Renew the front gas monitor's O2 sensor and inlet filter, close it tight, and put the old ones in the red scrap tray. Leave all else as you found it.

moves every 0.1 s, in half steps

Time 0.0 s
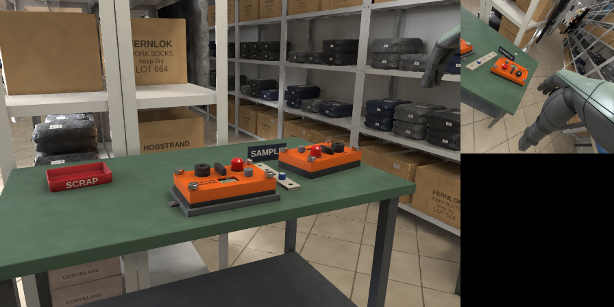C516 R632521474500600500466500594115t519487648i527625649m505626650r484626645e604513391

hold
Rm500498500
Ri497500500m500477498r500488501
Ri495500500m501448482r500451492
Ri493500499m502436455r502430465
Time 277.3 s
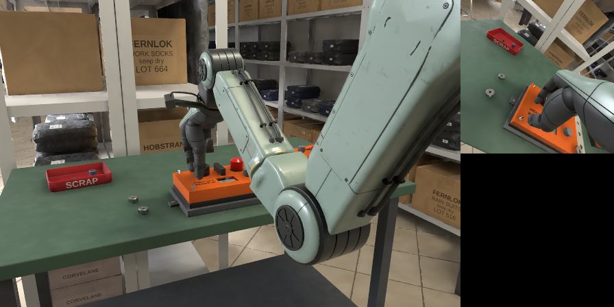C516 R477567452500600500462500593016t519531649i520581650m507552589r487548580e529554361

R406526472500496500500
R418532474499496502500
R432532477
R443528480502498501500
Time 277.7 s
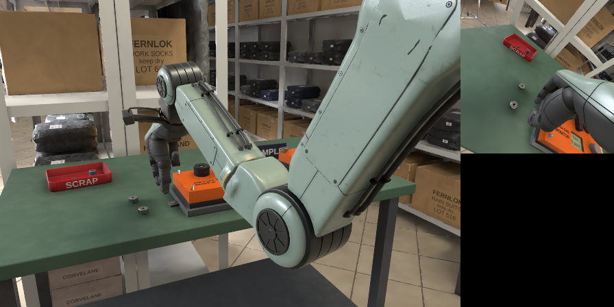C516 R460574446500600500460500592016t519531649i520581650m507552589r487548580e523553358

R449526482502496501500
R464520488
hold
hold
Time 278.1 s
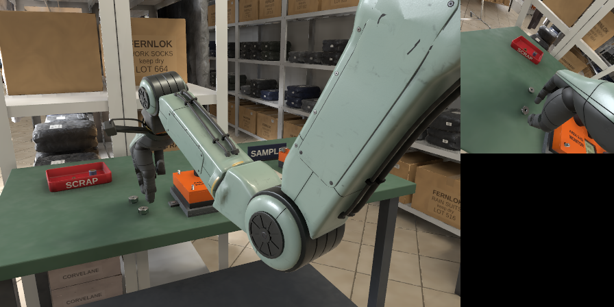C516 R453577444500600500459500591016t519531649i520581650m507552589r487548580e520553357

hold
hold
hold
hold
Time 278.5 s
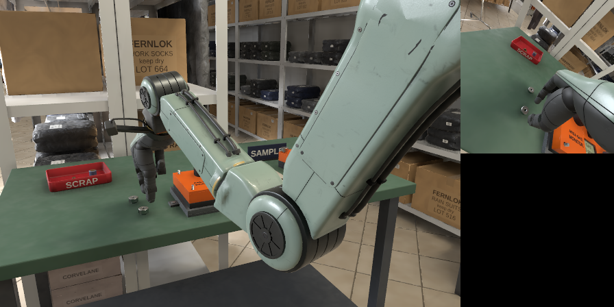C516 R453577444500600500459500591016t519531649i520581650m507552589r487548580e520553357

R500500500
hold
hold
R489522496
R479540494
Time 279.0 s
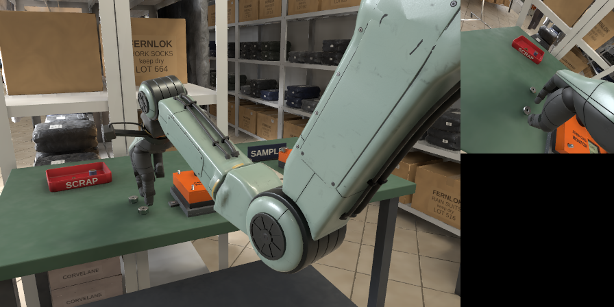C516 R452581444500600500459500591017t519531649i520581650m507552589r487548580e520553356

R485540494
R496528499
R502516501
R502508501
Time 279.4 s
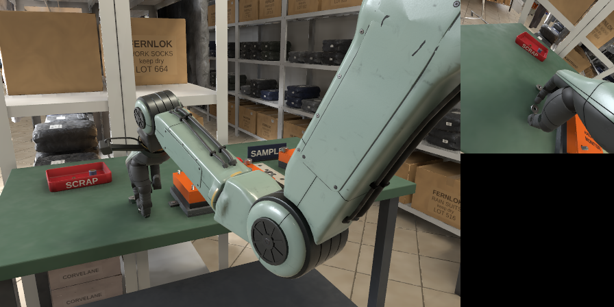C516 R451586443500600500459500591017t519531649i520581650m507552589r487548580e521554355

hold
hold
Rt500504500i500498500
Rt500507500i500495500
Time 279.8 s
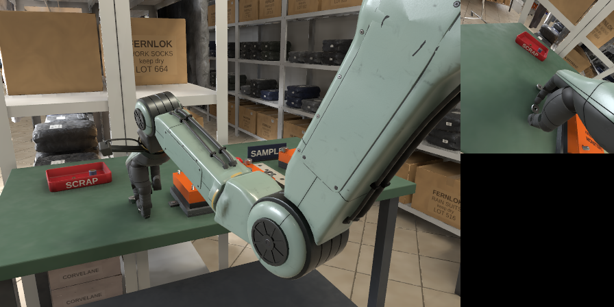C516 R451586443500600500459500591014t519533649i521580650m507552589r487548580e521554355

Ri500495500
Rt500506500i500494500
Rt500505500i500494500
Rt500502499i500497499
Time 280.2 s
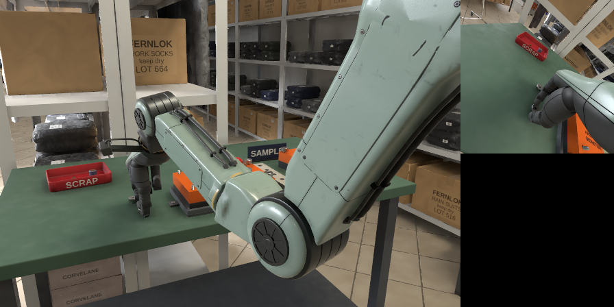C516 R451586443500600500459500591007t519538649i521575651m507552589r487548580e521554355

Rt501506498i501493498m500500499r500500498
Rt502511496i502489496m501500496r500500496
Rt502513496i502488496
Rt501513496i502487496m500500496r500500496
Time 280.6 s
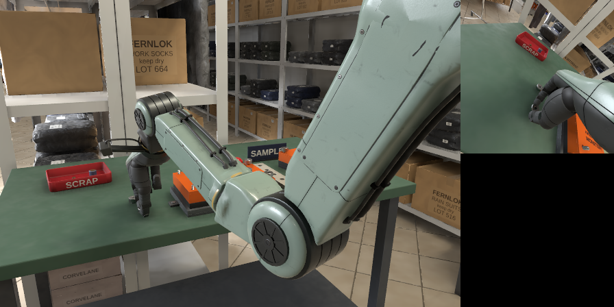C516 R451586443500600500459500591005t520539648i521574650m508552586r487548576e521554355

Rm500500496r500500497
Rm500500496r500500497
Rm500500496r500500497
R500498500
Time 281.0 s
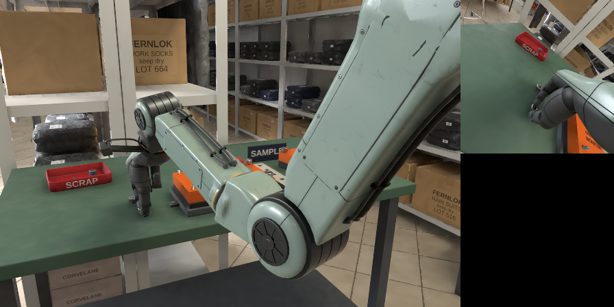C516 R451586443500600500459500591005t520539648i521574650m508552581r487548572e521554355

R500494500t500512497m500500496r500501497
R500486500
R500478500m500501497r500501497
R504470500
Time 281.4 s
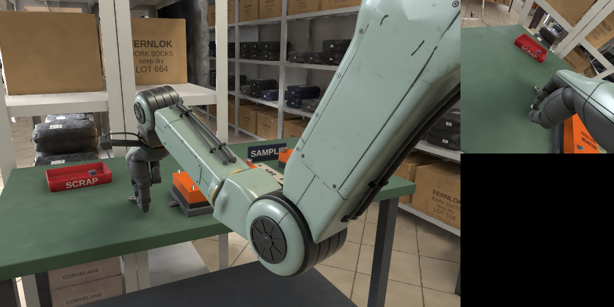C516 R451583443500600500459500591005t520539648i521574650m508553577r487550569e520554355

R529460503m500501498r500501498
R558452506498502499500
R571448506r500502499
R571448506
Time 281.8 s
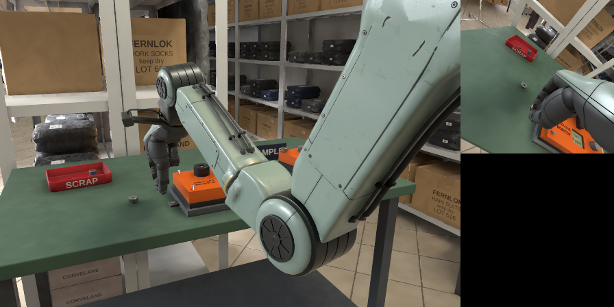C516 R463572444500600500460500592006t520539648i521574650m508554576r487551567e524554356

R572454507
R572462507500502500500
R558474506
R543486504
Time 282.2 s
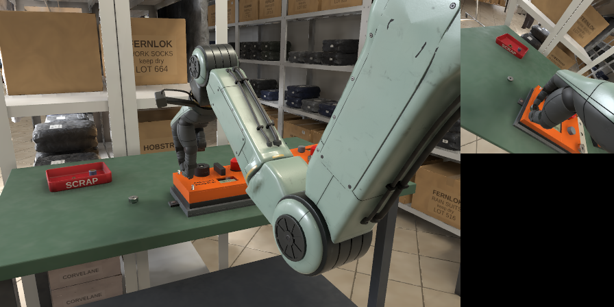C516 R477564446499600501461499592006t520539648i521574650m508554575r487552567e529555357

R531498504
R523506502
R513506501
R506502500
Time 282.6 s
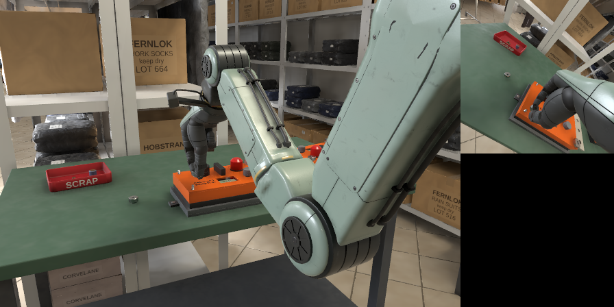C516 R481565446499600500461499592006t520539648i521574650m508554575r487552567e531556357

hold
hold
hold
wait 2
R488504497
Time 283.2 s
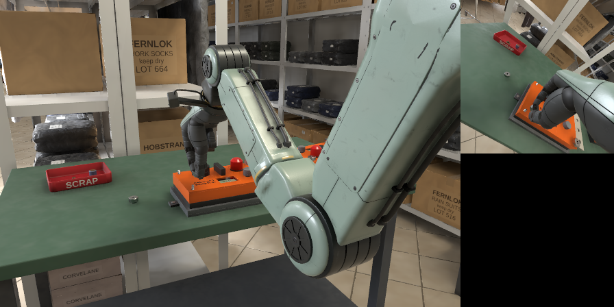C516 R481565446500600500461500592006t520539648i521574650m508554575r487552567e531556357

R479510494
R485514494
R494518498t499512496
R500518500500500500500
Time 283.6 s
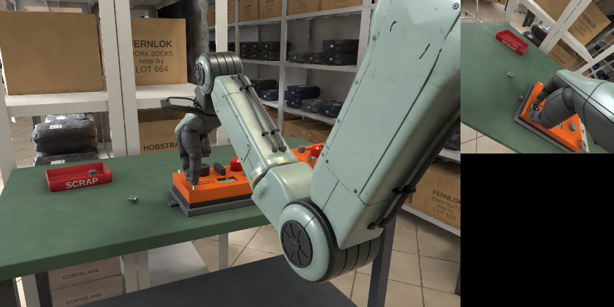C516 R479569445500600500461500592006t520539648i521574650m508554575r487552567e531556356

R500516500
R500510500
hold
hold
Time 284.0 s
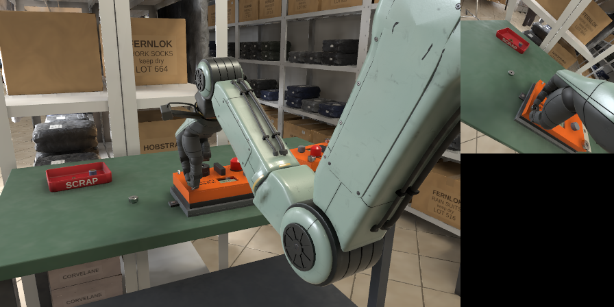C516 R479571445500600500461500592006t519539648i521574650m508554575r487552567e531557355

R500504500
R500510500t501509498i502490498
Rt500503499i500497499
R502502501t500500499i500501500
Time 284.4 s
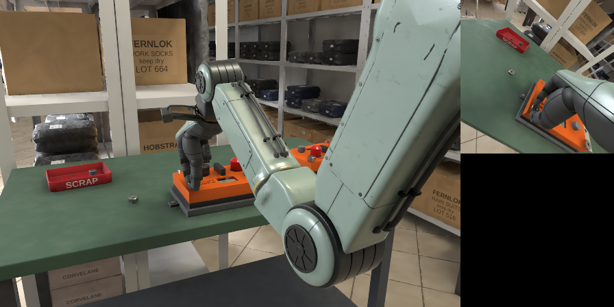C516 R479572445500600500461500592007t519538648i521574650m508554575r487552567e531557354

R519500501t500500499i500502500
R535498503i500501500
R523498513t500500501
R496498520m500500502r500499501
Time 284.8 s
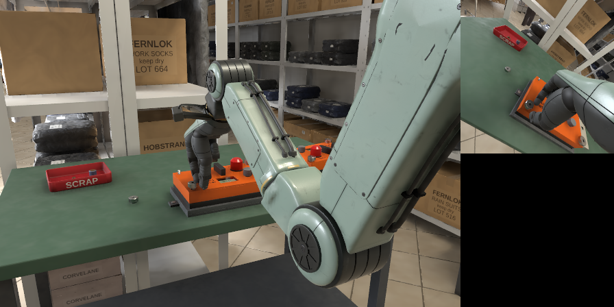C516 R483571447500600500461500592008t519538648i521576650m508554575r487552567e533557354

R458500503t500499501m500499506r500498506
R437502480m500497507
R459500469t504501500m500499508r500499506
R496498473t506505499r500499505
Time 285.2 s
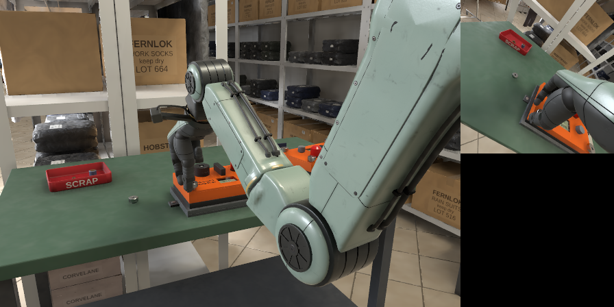C516 R474572443500600500461500592008t519536649i521576650m508551584r487549574e530556354

R538500496t502502500m500501504r500499505
R562500522m500500503r500499504
R541500531t499500500
R502500527m499500502
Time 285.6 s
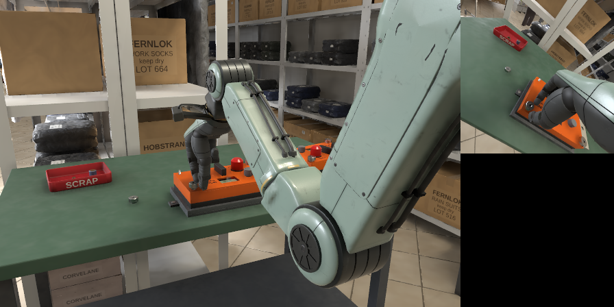C516 R483571448499600500461500592007t520537649i521576650m508552588r487548579e533557354

R460500504r500500501
R438500478m500501502
R457500466t504502500
R496500473t505505499
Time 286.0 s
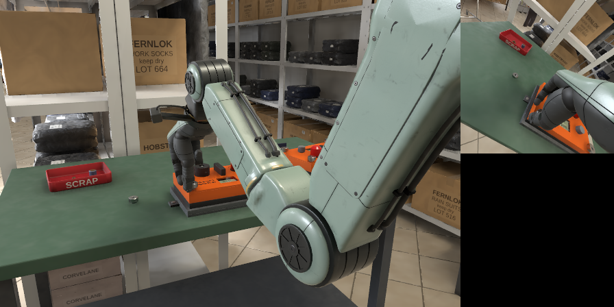C516 R474572443500600500461500592009t519536649i521576650m508553590r487548580e530557354

R539500498t502501500
R562498522t500501500
R541500531t499500500
R502502527
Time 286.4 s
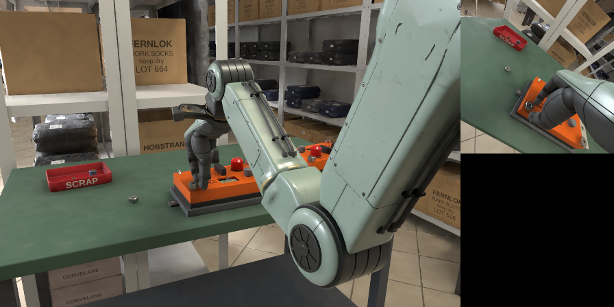C516 R483571448499600500461500592008t520537649i521576650m508553590r487548580e533557354

R458500503
R438500478
R459498467t504502500
R496498473t505505499
